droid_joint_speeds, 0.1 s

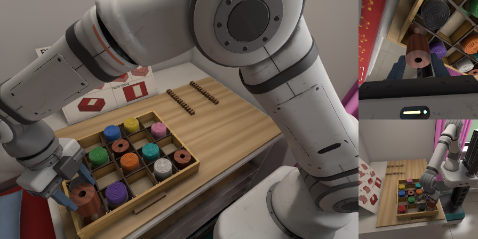R joints -53 38 86 5 73 13, 367 442 155, -24 -18 -95, 61 -79 0, 53. Torso joints 520. Base. Camera 75 399 593, 58 -44 -68, -57 -82 5

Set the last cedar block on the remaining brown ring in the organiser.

[0.00, 0.03, -0.04, 0.00, 0.01, 0.00, 0.60, 0.000, 0.000, 0.000, 0.00]
